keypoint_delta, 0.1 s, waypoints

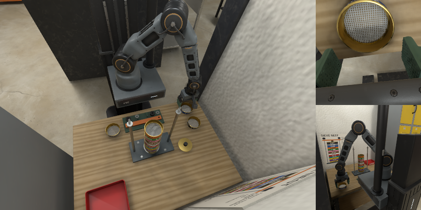R 241 749 556, 0 100 0, -95 0 -32, 94. Base. Camera 807, 6 82 57, 100 -8 0

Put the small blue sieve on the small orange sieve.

R502501494499500503498500504 B500500500
